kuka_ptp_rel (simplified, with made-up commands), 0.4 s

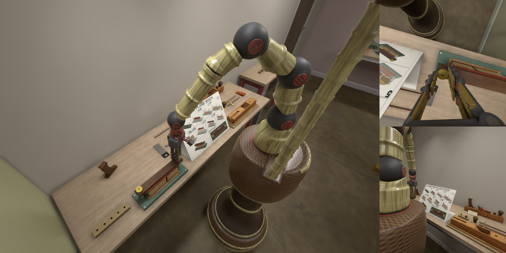R joints -34 10 39 99 -2 31 31, 446 279 123, 2 -1 -100, -9 100 -1, 30. Torso joints 348. Base. Camera 104 758 914, 35 -63 -69, -86 -51 2

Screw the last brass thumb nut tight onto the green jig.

PTP_REL {A1 0.04, A2 0.10, A3 0.08, A4 -0.27, A5 0.55, A6 0.23, A7 46.48}
GRIP(25.5)
